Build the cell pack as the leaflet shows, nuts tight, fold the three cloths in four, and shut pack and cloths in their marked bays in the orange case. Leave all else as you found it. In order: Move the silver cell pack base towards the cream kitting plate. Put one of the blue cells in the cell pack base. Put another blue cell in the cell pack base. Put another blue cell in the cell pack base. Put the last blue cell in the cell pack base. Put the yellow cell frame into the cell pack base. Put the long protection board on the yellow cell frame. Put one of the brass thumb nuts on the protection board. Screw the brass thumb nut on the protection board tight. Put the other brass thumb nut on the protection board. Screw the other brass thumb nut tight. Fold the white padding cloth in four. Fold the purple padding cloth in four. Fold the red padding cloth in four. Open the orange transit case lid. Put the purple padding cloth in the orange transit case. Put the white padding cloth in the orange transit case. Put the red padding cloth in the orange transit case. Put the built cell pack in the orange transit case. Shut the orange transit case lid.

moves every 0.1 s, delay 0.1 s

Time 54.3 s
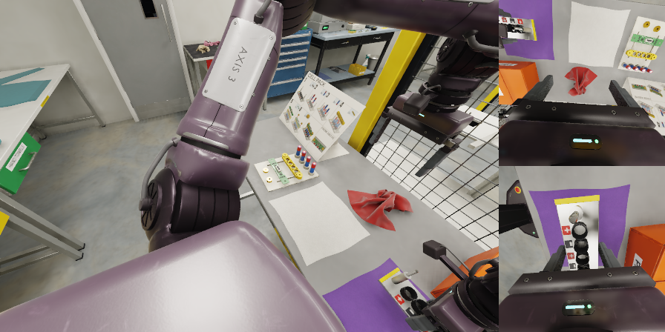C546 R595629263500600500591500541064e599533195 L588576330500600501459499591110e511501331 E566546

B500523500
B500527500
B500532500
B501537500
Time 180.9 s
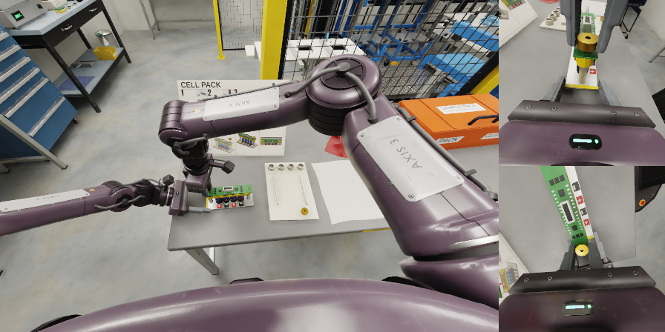C553 R469635327500600500479500402024e537541312 L468654327589545509510500401064e383566267 E494553

R501501499500543500500e499502500
R501501499500543500500e497499499
R501501499500542500500
R501501499500542500500e497500499
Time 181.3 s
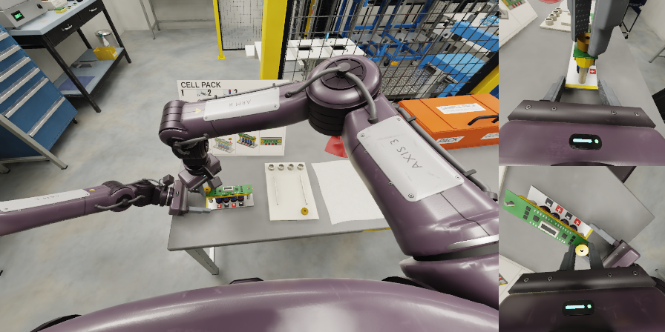C553 R469635327500600500420500441024e537541312 L468654327589545509510500401064e383566268 E494553

R501501499500542500500
R502501499500542500500e499502500
R502501499500542500500
R502501499500542500500e496500499
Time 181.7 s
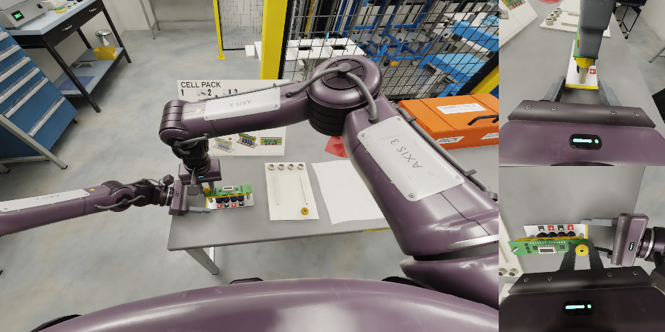C553 R469635327500600500400500492024e538541312 L468654327589545509511500401064e383566267 E494553

R502501499500543500500
R502501499500542500500e497500499
R502501499500542500500
R502501499500542499500e497500499
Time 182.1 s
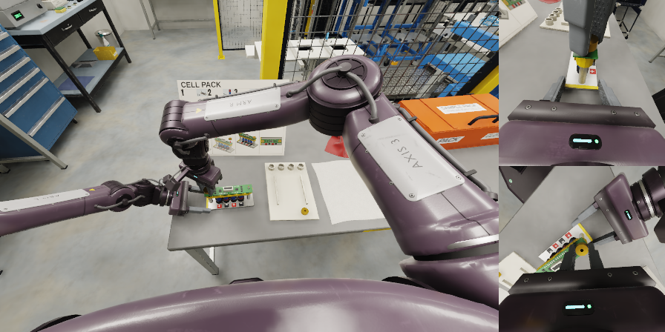C553 R469635327500600500420500560024e538541312 L468654327589545509510500401064e383566267 E494553

R502501499500543500500e496500499
R502501499500542500500e496500499
R502501499500542500500e498503500
R502501499500542500500e498504500
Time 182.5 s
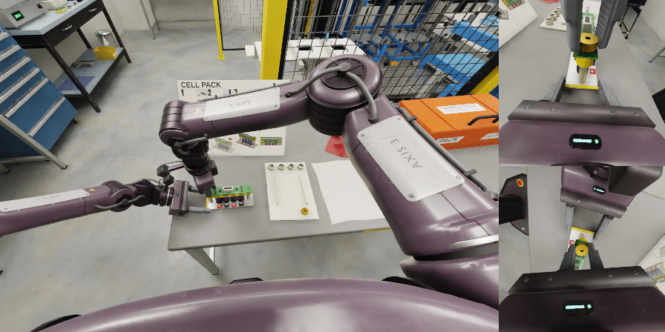C553 R469635327500600500464500593024e538541312 L468654327589545509510500401064e383566267 E494553

R502501499500542500500e496502499
R502501499500543500500e496502499
R502501499500543500500e499502500
R502501499500542500500e499502500
